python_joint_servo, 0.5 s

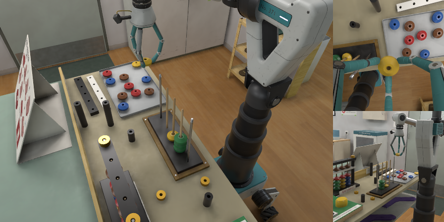R joints 82 73 -68 127 -85 102 3, 351 -263 246, 1 0 -100, -62 -78 -1, 39, tips 0 -26 199, 23 13 199, -22 13 199. Torso joints 359. Base. Camera 607 465 765, -30 -63 -71, -91 42 0
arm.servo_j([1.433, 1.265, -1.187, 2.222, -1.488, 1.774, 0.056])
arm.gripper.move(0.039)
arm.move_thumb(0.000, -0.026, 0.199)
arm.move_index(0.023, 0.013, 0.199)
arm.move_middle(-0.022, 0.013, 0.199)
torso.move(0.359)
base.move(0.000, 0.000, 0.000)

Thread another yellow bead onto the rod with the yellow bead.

arm.servo_j([1.594, 0.839, -1.276, 2.214, -1.407, 1.804, 0.466])
arm.gripper.move(0.024)
arm.move_thumb(0.000, -0.013, 0.195)
arm.move_index(0.006, 0.003, 0.193)
arm.move_middle(-0.004, 0.003, 0.193)
